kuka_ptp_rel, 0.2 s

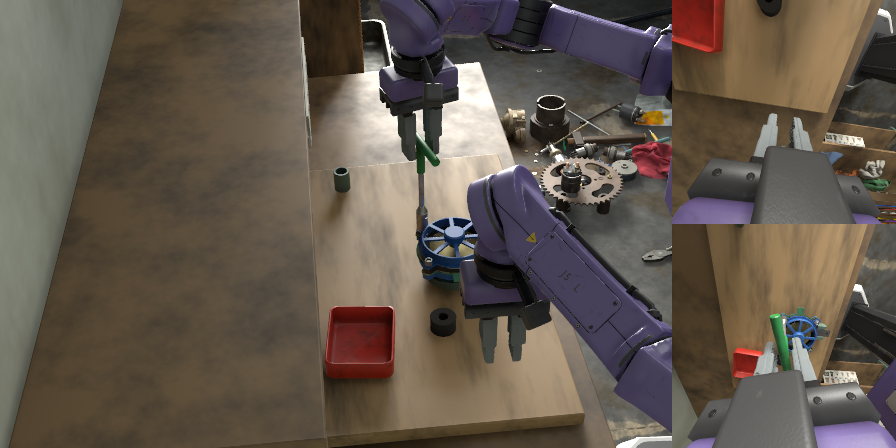R joints 100 29 111 89 -16 -155 -162, 494 -109 216, 0 0 -100, -94 -34 0, 24. L joints 112 59 87 120 -31 -121 16, 415 201 131, 0 0 -100, -100 -6 0, 21. Torso joints 607. Base. Camera 538 1027 982, 6 -78 -62, -100 -1 -7

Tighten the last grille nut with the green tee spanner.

R: PTP_REL {A1 0.03, A2 0.08, A3 -0.03, A4 0.12, A5 -0.03, A6 0.04, A7 0.09}
R: GRIP(0.2)
L: PTP_REL {A1 0.01, A2 0.05, A3 0.01, A4 0.04, A5 0.01, A6 0.00, A7 0.00}
